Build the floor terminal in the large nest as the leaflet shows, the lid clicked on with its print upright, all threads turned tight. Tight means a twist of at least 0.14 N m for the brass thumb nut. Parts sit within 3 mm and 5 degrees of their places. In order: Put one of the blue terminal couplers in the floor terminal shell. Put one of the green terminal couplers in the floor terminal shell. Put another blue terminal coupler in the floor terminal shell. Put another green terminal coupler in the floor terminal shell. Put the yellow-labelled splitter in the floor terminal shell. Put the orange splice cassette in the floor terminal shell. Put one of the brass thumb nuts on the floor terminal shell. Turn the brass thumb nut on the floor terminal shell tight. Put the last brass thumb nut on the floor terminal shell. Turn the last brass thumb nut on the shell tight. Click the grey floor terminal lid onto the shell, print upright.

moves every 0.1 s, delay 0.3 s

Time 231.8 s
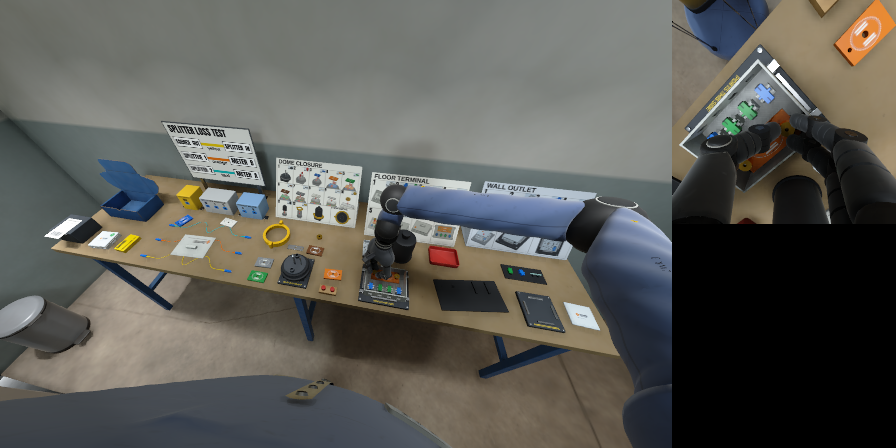C548 R540698362498600500456500590008t500485676i515517678m485514677e636587321

hold
hold
hold
R497500500
Rt500502499
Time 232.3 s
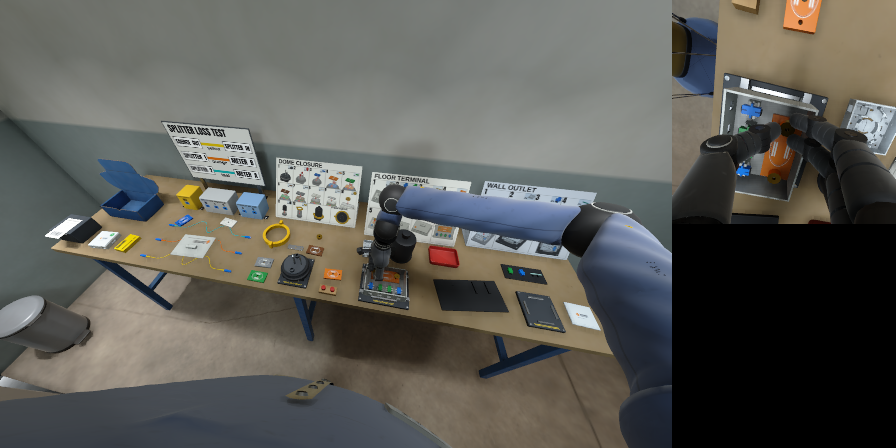C548 R539698361499600500504500600008t500485676i515516678m485515677e635591320

R497498500t500501500m500499500e500493502
R497496500t500499500i500501500m500501500e500487504
R497494500t500497500i500503500m500503500e501485504
R498495499t500497500m500504500e501487503
hold
Rt500497500m500501500
Rm500501501
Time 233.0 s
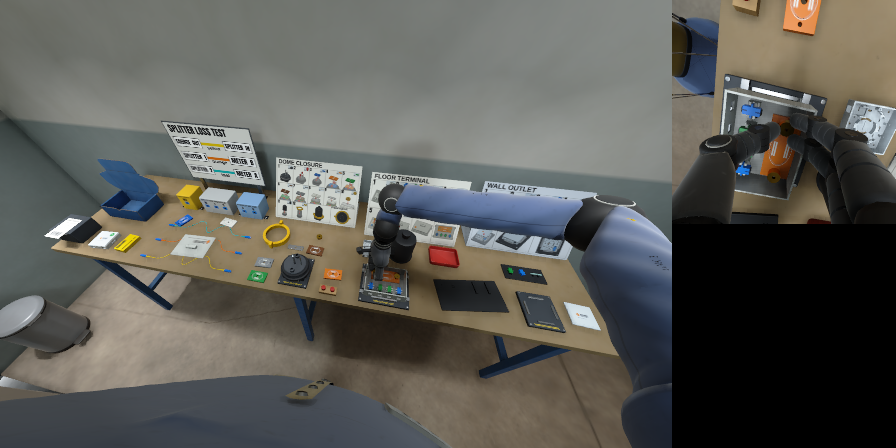C548 R539697361499600500503500600011t500483676i515517678m485516677e635586322

hold
R499497500t500505500i500495500m500497501
R499493500500500499500t500505500m500496500e499490503
R499491500500495499500t500505500i500495500m500495500e496477508
R499493500500479499500t500505500i500494500m500495500e497474508
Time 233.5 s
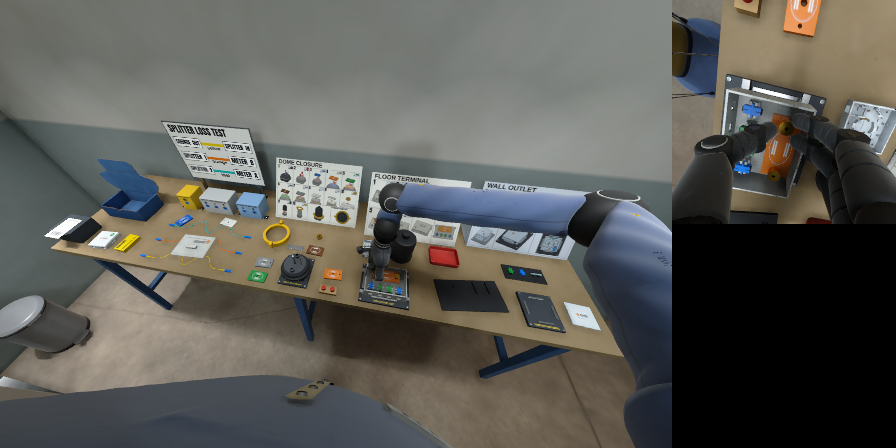C548 R539696361499600500503500600018t500479676i515519678m485519678e635584322

R500497500500465499500t500505500i500495500m500495500e499481505
R500499500500458500500t500505500i500494500m500495500
R500499500500454500500t500505500i500495500m500495500e500488502
R501499500499452500500t500502499i500497499m500498499
R500498501499451500500t500511495i500491496m500491496e499485503
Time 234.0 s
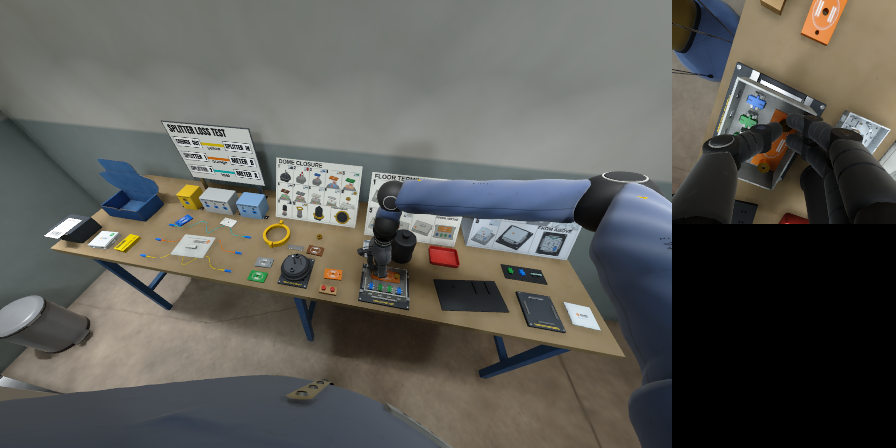C548 R540694362500600500475500597002t500487677i515511678m485513678e634575325

R500499500500451500500t500520489i500483492m500483492
R499499500500451500500t500526485i500479489m500479490
R499499500500452500500t500519489i500484492m500485493e496485504
R498498501500453500500t500513493i500489495m500490496
R499498501499455500500t500507496i500494497m500495498
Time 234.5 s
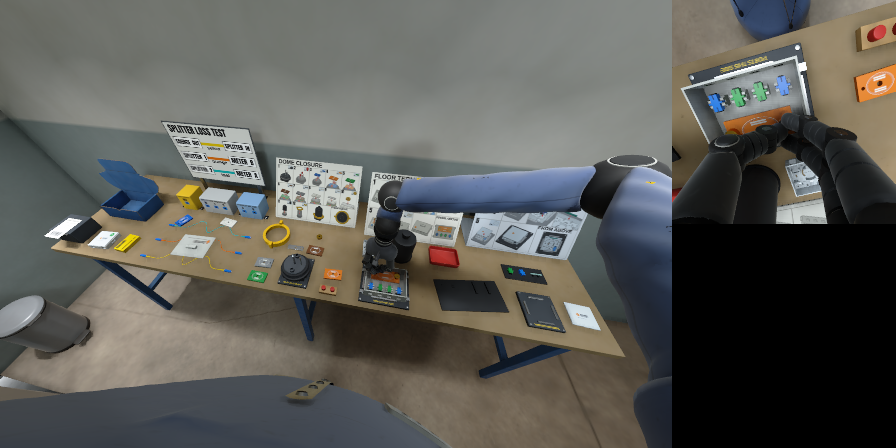C548 R540694362500600500409500541000t500495674i515505677m485505676e632567327

R499498500499456500500t500501499i500499499m500500499e498498501
R498499500500454500500t500497501i500502501m500503501
R498499500500452500500
R498499500500451500500
R498499501500450500500e493481506
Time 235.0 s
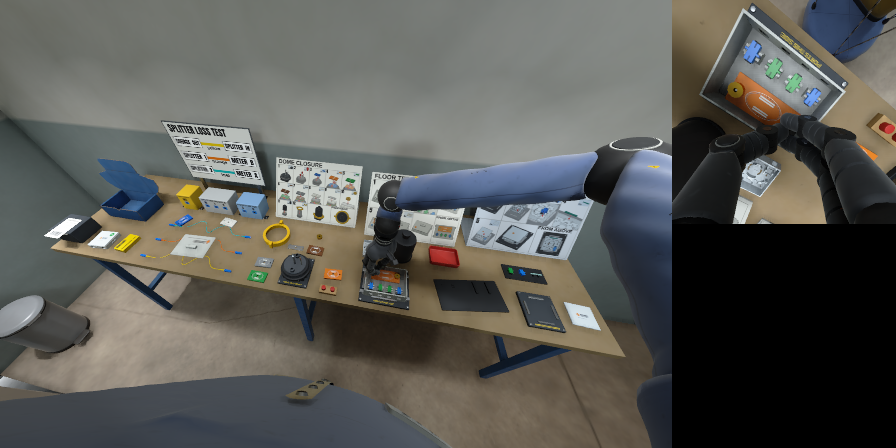C548 R540694363500600500410500457000t500495674i515505677m485505676e630561329

R498499500500450500500
R498498499500451500500
R498498499499452500500e493483504
R498498500499451500500
R498499499500450500500i500499500m500499500
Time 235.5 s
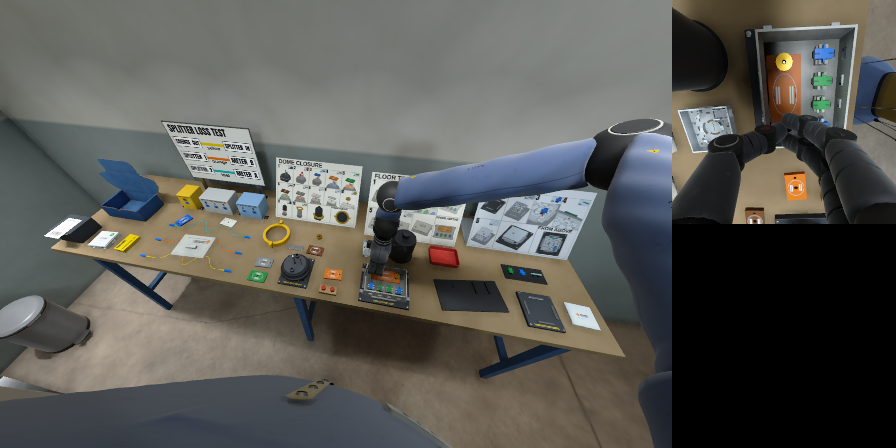C548 R539694363500600500479500402000t500493675i515506678m485507677e626553332

R498499498500449500500t500501500e490483504
R498498498500449500500
R498499498499449500500i500499499
R499499498499449500500e488482504
R499498499500448500500
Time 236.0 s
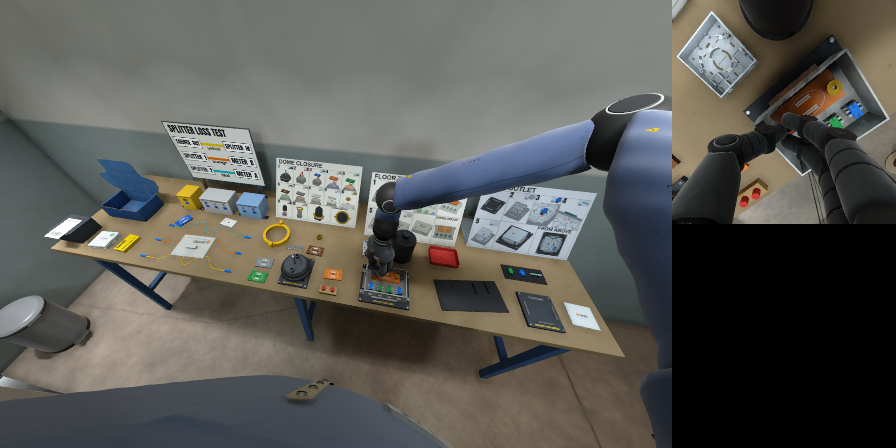C548 R539694363500600500565500424000t500493675i515506678m485507677e621544334

R499498499500448500500
R499499498499449500500i500499500e485482504
R500499498499449500500
R500498498500448500500
R499501498500455500500
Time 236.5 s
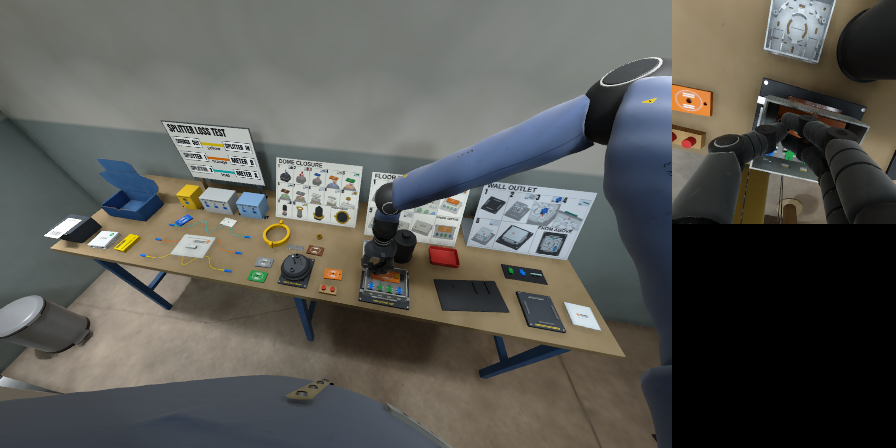C548 R539694362500600501599500510000t500493675i515506677m485507677e613533337

R499507499499474500500e502507501
R499512499499498500500e520531498
R499509500500524500500e528537495
R499507500501543500500t500504499i500498500m500498500e523533495
R498506500500550500500t500505498m500498499e516529496
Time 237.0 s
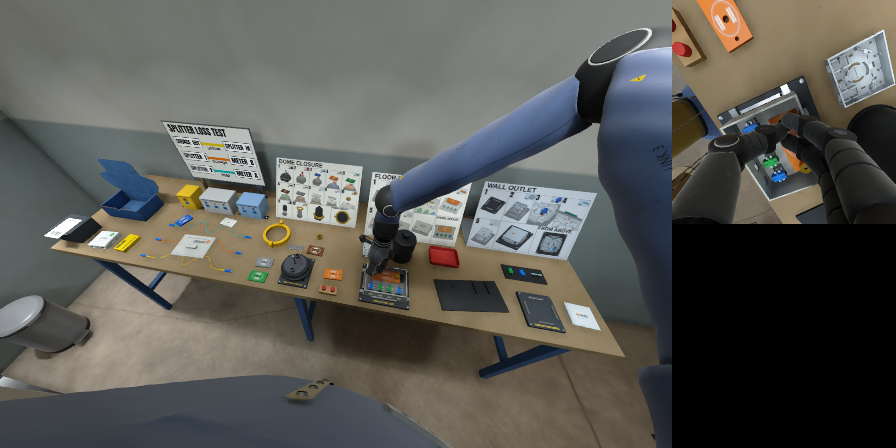C548 R539695362500600500562500578000t500493675i515506678m485507677e607528339

R497506500500551500500t500507498i500498500m500498500e514527496
R497506500500552500500t500507497i500498499m500497499e513526496
R497506501501552500500t500508497i500497499m500496499
R498506501501551500500t500508496i500496499
R499506501501551500500t500509496m500495499
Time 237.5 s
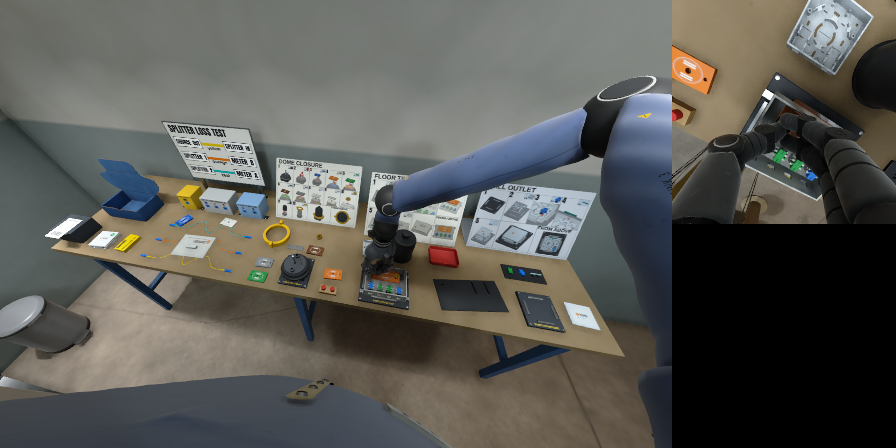C548 R539696363500600500598500521000t500491676i515504676m485506676e617541336

R499506502500552500500i500494498m500495498
R499506502500552500500t500510495m500494498
R499506502501551500500t500511495i500493498e508523495
R500505500501551500500t500511495i500493498m500494498e507521495
R500506500501552500500t500512494m500493497e509521494
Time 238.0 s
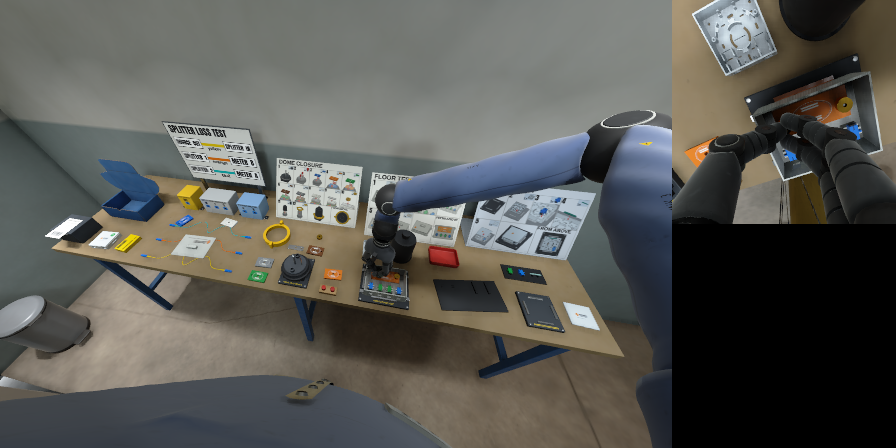C548 R539697363500600500575500434000t500492676i515504676m485506676e624553334

R500506499500552500500i500492497m500492497
R501505499500551500500t500513494
R500505499500549500500t500514493i500491497m500491497e505513496
R500505498500547499500i500490496e502510498
R500505498500546499500t500515492m500491496e505513496
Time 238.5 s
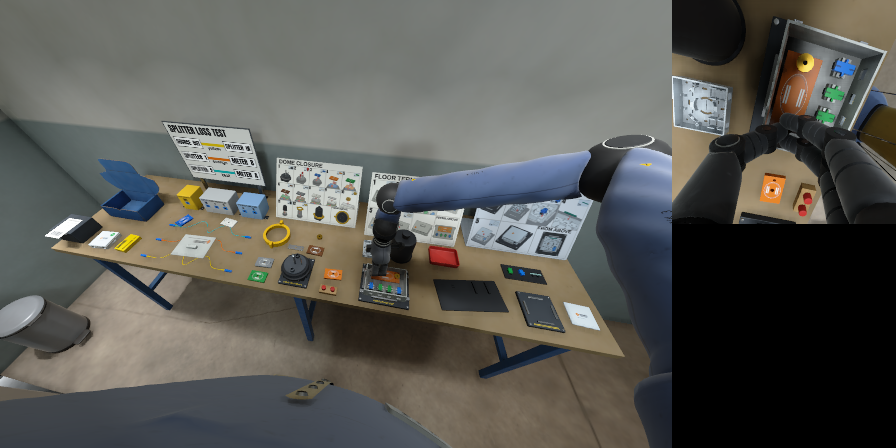C548 R539696364500600500491500400000t500493676i515504676m485505676e629561331

R500505498501549500500t500516492i500490496m500491496e506519494
R500505498501550500500t500516491i500489495m500490495e507521493
R499505497500551500500t500517491e507521493
R499504496500551500500i500489495m500489495e504521494
R498504496500551500500t500518491e504520494
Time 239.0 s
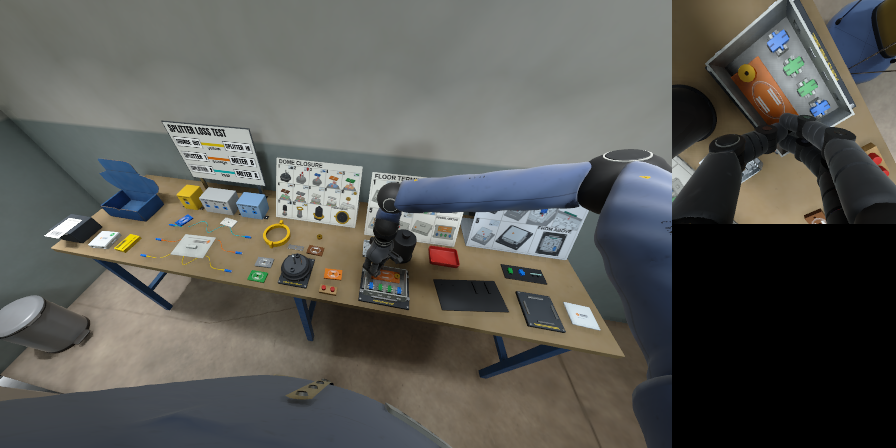C548 R540696363500600500418500443000t500493676i515503676m485504676e631567328

R497504496500550500500t500518490i500488495m500488495e504519494
R497504497500549500500t500519489m500488494e503520494
R496504497500549500500t500520489m500487494e503519494
R496504497501549500500i500487494e503518494
R496504498501549500500t500521488m500487493e502516495
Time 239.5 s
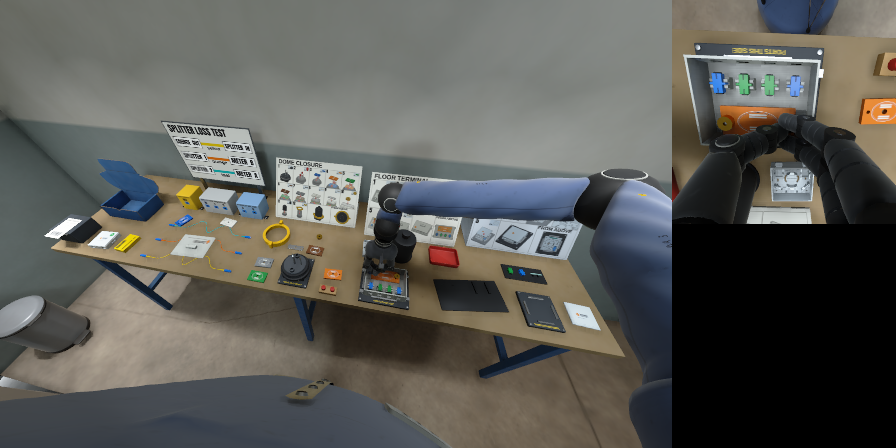C548 R540697363500600500405500531000t500494675i515502675m485503676e633575326

R495504498500549500500t500522488i500486494m500486493
R495504499500549500500t500523487i500486493
R495504499501549500500i500485493
R495504500501535500500t500524486m500485492
R496504500501516500500i500484492
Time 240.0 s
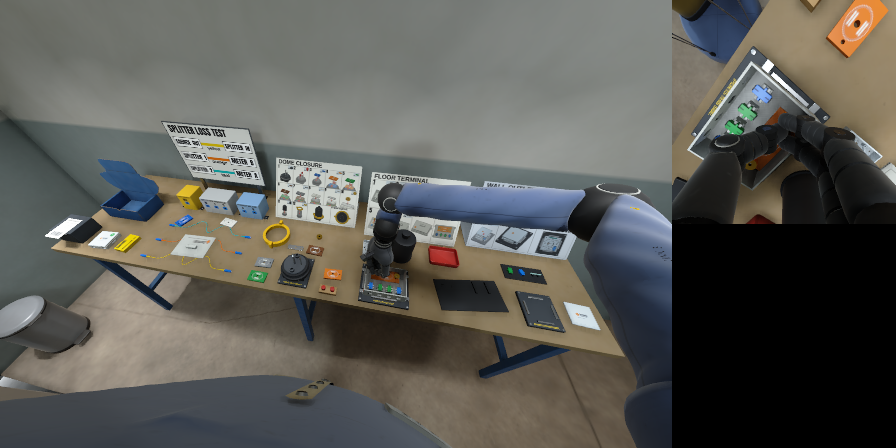C548 R540697362500600500465500594000t500494675i515502675m485503676e634582324

Rt500525485m500484491
Rt500526484i500483491
Re500500500
R496498500e500490503
R497491500e499478506
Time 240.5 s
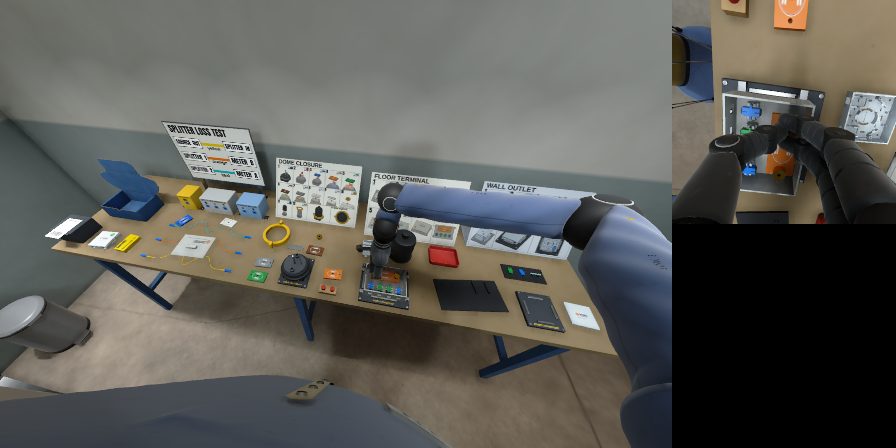C548 R540697362500600500513500599000t500494675i515502675m485502675e634587323

R498489500500486500500t500525485i500483491e501476505
R500492500500467500500e502480503
R501498498500456500500e501486502
R501498499500453500500m500483491
R500499500499452500500
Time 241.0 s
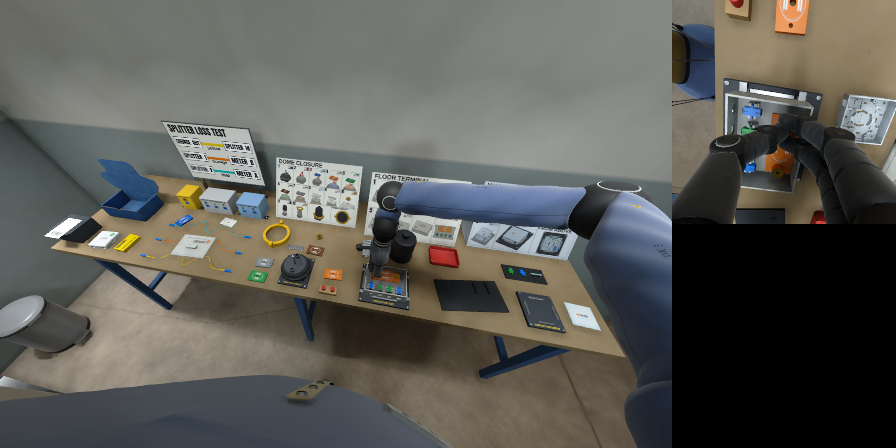C548 R539694362500600500505500600000t500495675i515502675m485503675e634579324

R500499501499452500500e499487503
R500499501499452500500t500522487i500484492m500485492
R499498501500452500500t500516491i500489495m500490495
R499499500500451500500t500510494i500494497m500495497e498487503
R499499500500450500500t500505497i500498499m500499499
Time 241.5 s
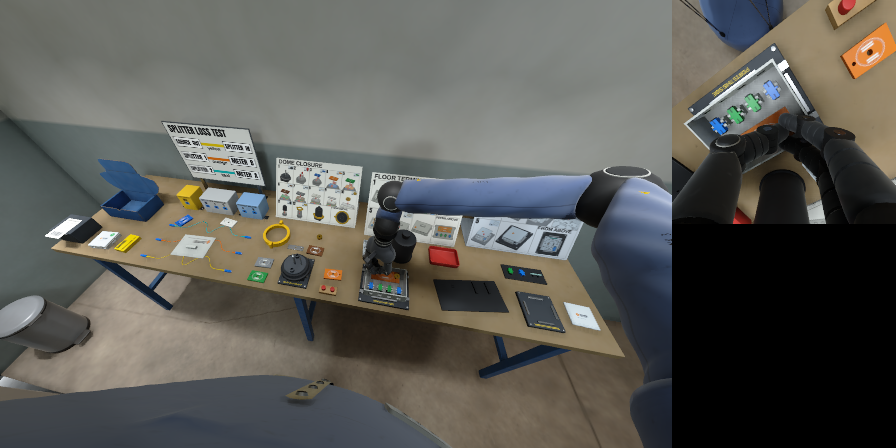C548 R540694362500600500428500569000t500495675i515502675m485503675e633572326

R500499501499450500500t500499499i500503501m500503501e496485504
R499499501499451500500t500497500i500504502m500505502
R498499501500454500500
R498499500500455500500e499496501
R498499500500454500500t500503499i500499499m500498499
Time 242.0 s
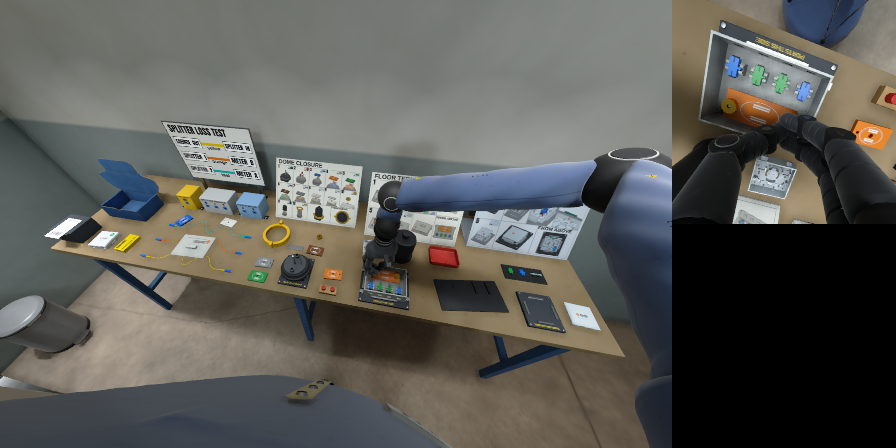C548 R540694362500600500401500484000t500493675i515504676m485505676e631564328

R498498500500452500500t500514493i500489495m500488495e496488503
R498498500500450500500t500524486i500481490m500480490
R498499500499450500500t500521488i500483491m500483492e493484505
R498499499499450500500t500514492i500489494m500489495
R498498500500450500500t500508496i500494497m500494497e493482504
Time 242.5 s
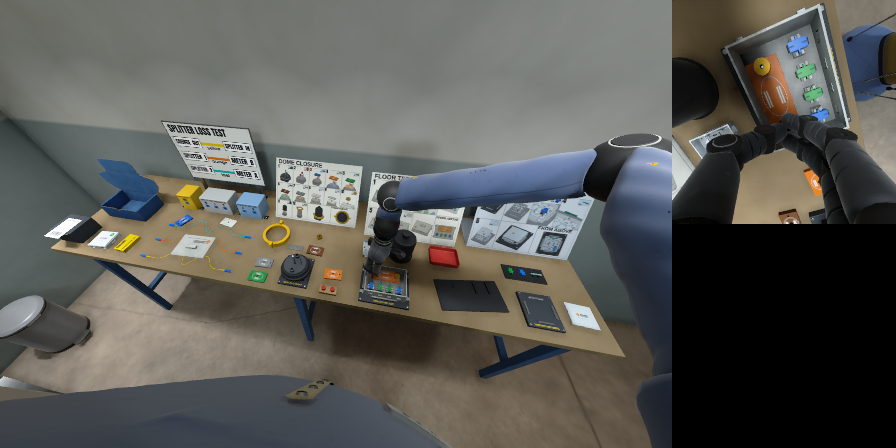C548 R540694363500600500449500414000t500494674i515505677m485506676e629558330

R498499499500450500500t500502498i500499499m500499499
R497499498500450500500t500496501i500503501m500503501
R498499498499451500500t500495502i500503502m500504502e491484504
R499498498499450500500i500503501
R498499498500450500500t500498501m500502501e490482504
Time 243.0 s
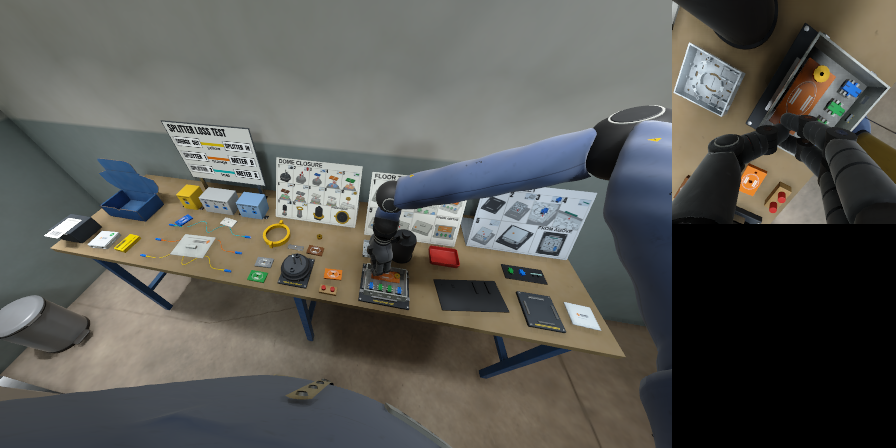C548 R539694363500600500539500408000t500495673i515505676m485505676e624549333

R498499498500450500500t500509496i500493497m500493497
R499499498499450500500t500520489i500484492m500484492
R499499498499450500500t500525485i500479489m500480489e486482504
R500498499500451501500t500519489i500484492m500484492
R500498499500450500500t500512493i500489495m500490495
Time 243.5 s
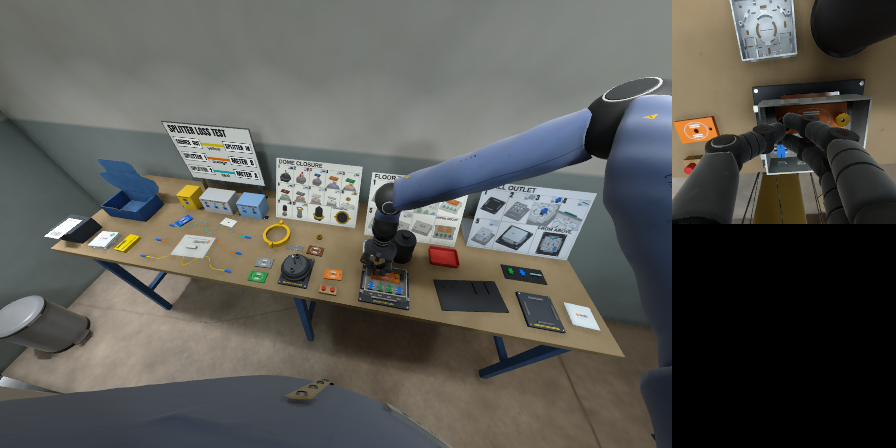C548 R539695362500600501597500476000t500492674i515507677m485507677e617540336

R500498498499450500500t500507496i500494497m500494497e483483504
R500501499499458500500t500501499i500498499m500499499e483484504
R499508499500477500500t500496502i500503502m500503502e484493505
R499512499500501500500t500495502i500504502m500504502e493507504
R498507500500526500500i500503501e508516500
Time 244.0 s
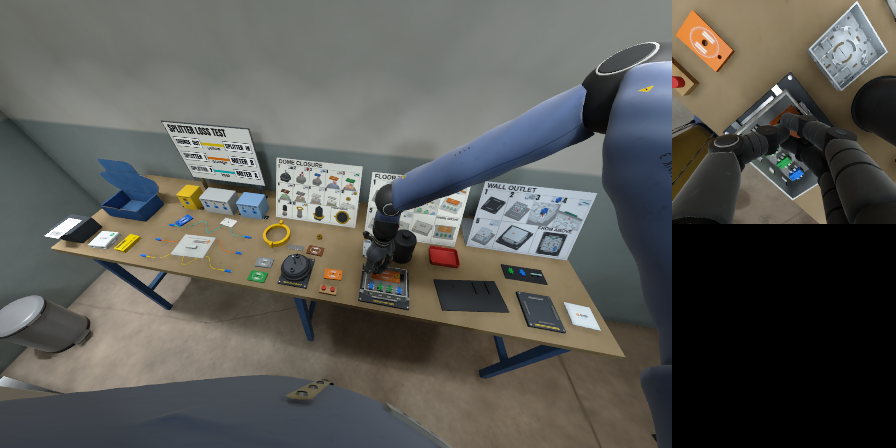C548 R539694362500600500577500564000t500496673i515504676m485505676e609529338

R498505500500543500500t500499501i500501502m500500499e516523498
R498505500500551500500i500501501m500498499e519526497
R498505501501552500500t500501501e520527496
R498505501501551500500i500500501e517526496
R499505501500551499500m500498500
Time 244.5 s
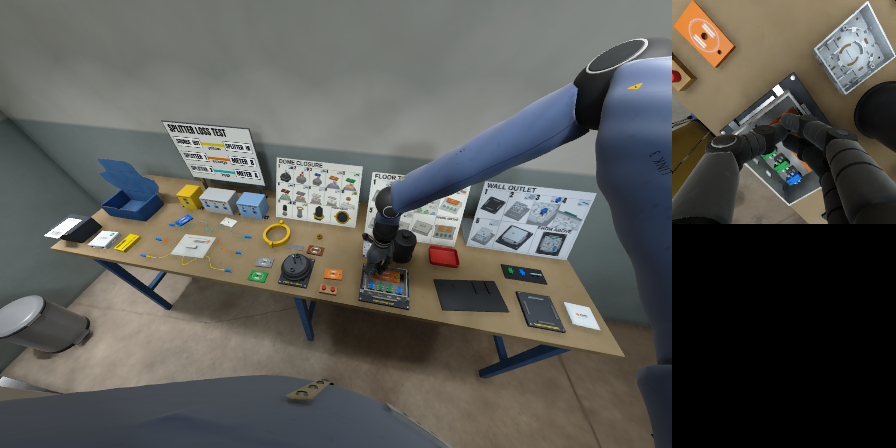C548 R539696362500600500585500553000t500493673i515505676m485508677e608530339

R499505502500551499500t500501501
R500505502500551500500
R500505501500552500500e514525495
R501505501500552499500i500498500e511522496
R501505501500551499500t500501500m500497499e512524495
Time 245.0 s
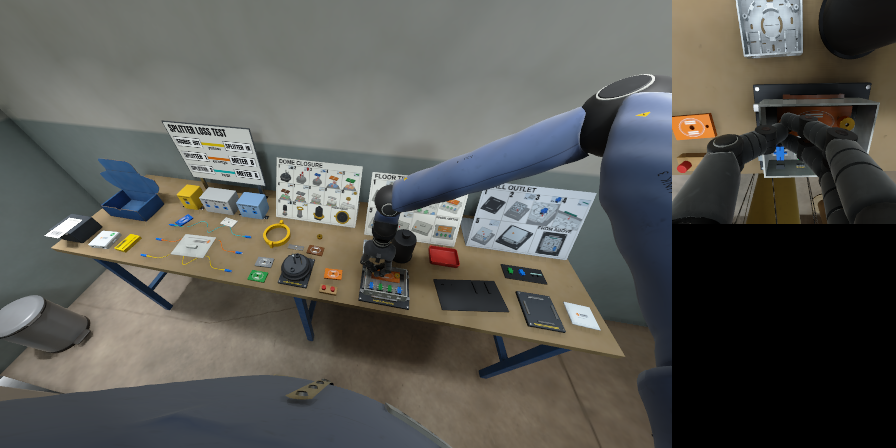C548 R539696363500600500593500463000t500494674i515505676m485507677e617541337

R501505500501551499500e514526494
R502505500501552500500e512524494
R502505499500551500500
R502505499500552500500
R501505498500552500500t500502500i500498500
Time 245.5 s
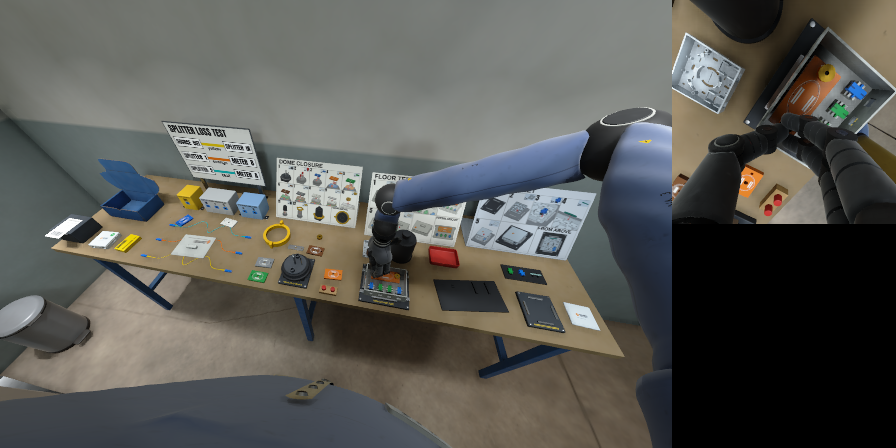C548 R539697364500600500526500403000t500494674i515505676m485507678e624552334

R501505498500551500500t500503500i500497500m500496499e510522493
R501505497500551500500m500496498e507521494
R501505497500551500500t500504499i500496499m500495498e506522494
R500505496500552500500t500505498e508522493
R500505496500551500500m500494498e507523493
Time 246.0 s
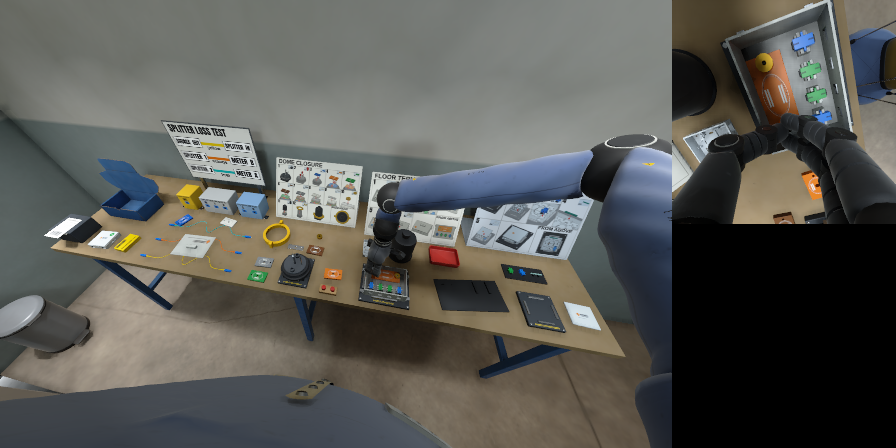C548 R540696364500600501438500422000t500495674i515505676m485507678e629561330

R499505496500551500500t500506497i500495498m500494497e507522493
R499505496500551500500t500507497i500494498m500493497e505520494
R498505496500551500500t500508497
R498505496500550500500i500493497m500492496
R498505496500549500500t500509496
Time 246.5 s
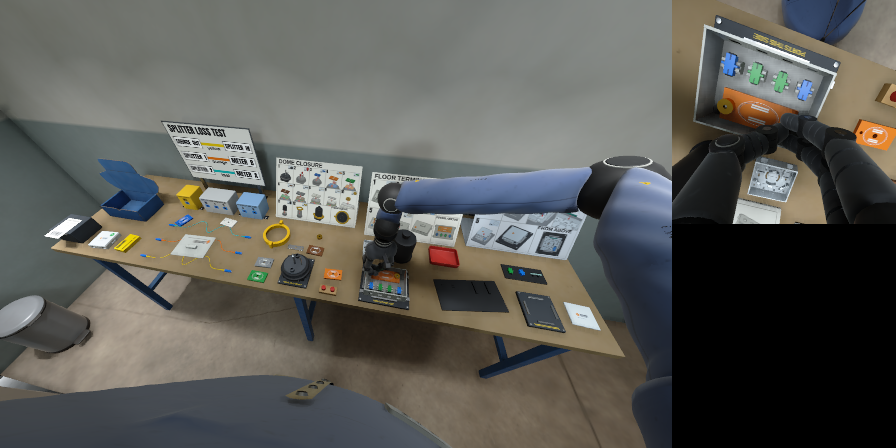C548 R540696363500600501400500504000t500495674i515504677m485507678e632569327

R497505497500549500500i500492497m500491496e504518494
R497505497500549500500t500510496e502516495
R496505497500549500500t500511495i500491496m500490495e503518494
R496505497500549500500e502520494
R496505498500544500500t500512494i500490496m500489495e502516495
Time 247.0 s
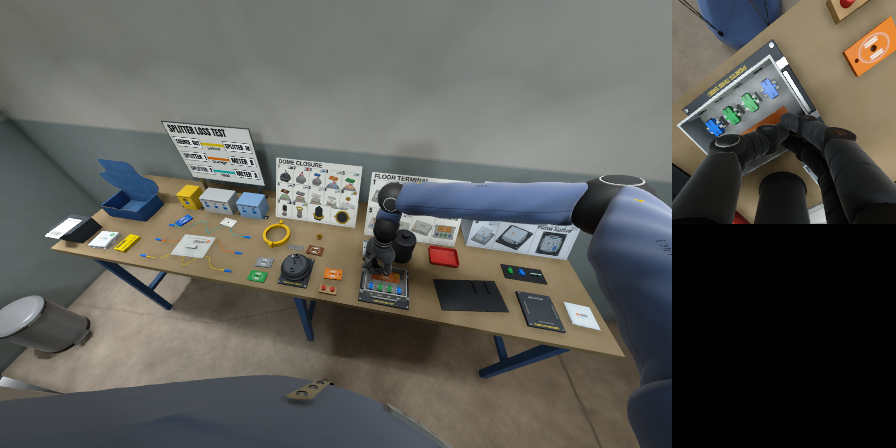C548 R540696362500600500442500581000t500495674i515504676m485507677e633577325

R496505498500525500500m500488494
R496505498500509500500t500513493i500489495
Rt500514493m500487494
Ri500488495
R496502498t500512494i500490496m500489495
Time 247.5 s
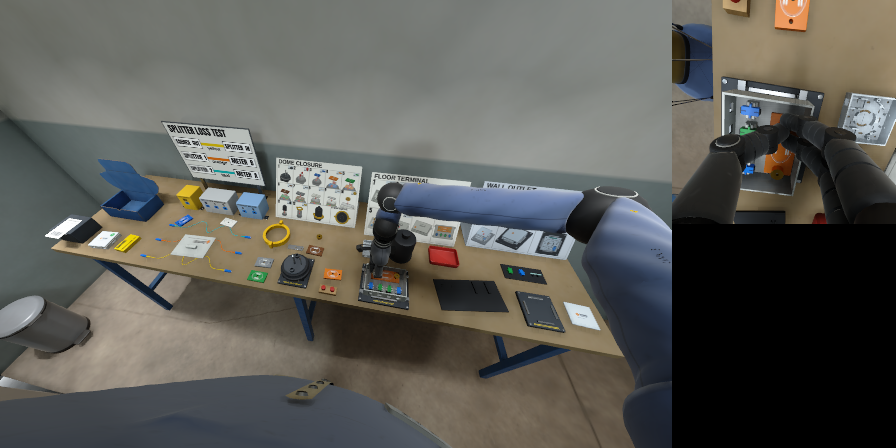C548 R540697362500600500512500599000t500496674i515504676m485506677e634583324

R497495498t500508496i500493497m500492496e501489502
R497490498500494500500t500507497i500494498e500474506
R497491499500477500500t500508496i500492497e501475505
R500495499500461500500t500509496m500492496e501485502
R502498500499453500500t500510495i500491496m500491496e502487501
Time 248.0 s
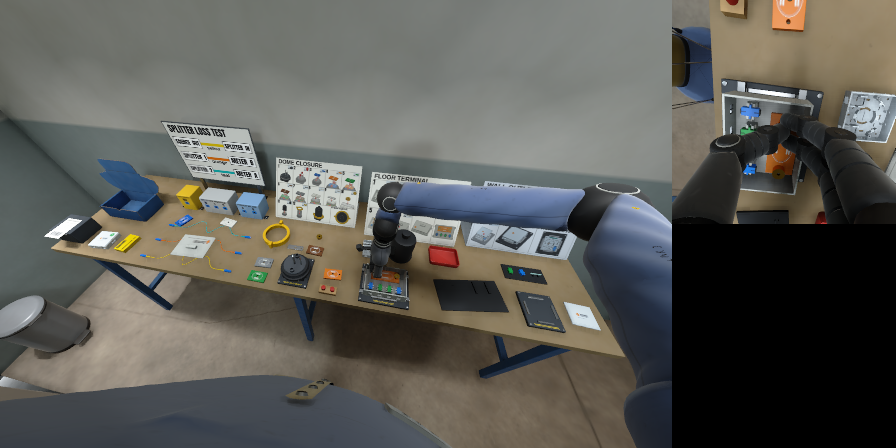C548 R539695362500600500513500599000t500496674i515504677m485506677e633581324

R502499500499452500500t500511495i500490496
R500499500500452500500i500490495m500490495
R500499500500452500500t500512494i500489495m500489495e498487503
R500499501499452500500t500506497i500494497m500494497
R499499501499453500500t500499500i500499500m500499500e496486504
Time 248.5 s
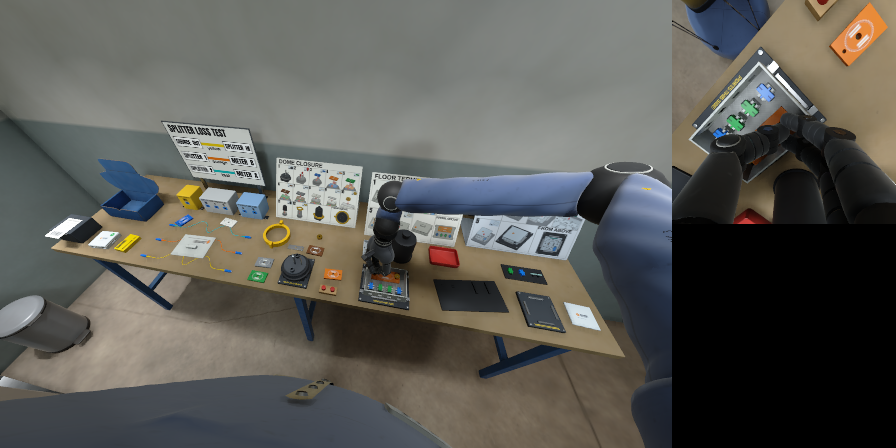C548 R540694362500600500441500581000t500496674i515504677m485506677e633571326

R499498501500453500500t500497501i500501500m500501500
R499499500500453500500i500501500e497486503
R499499500500455500500e499494501
R499499500499455500500
R499499500499452500500m500499500
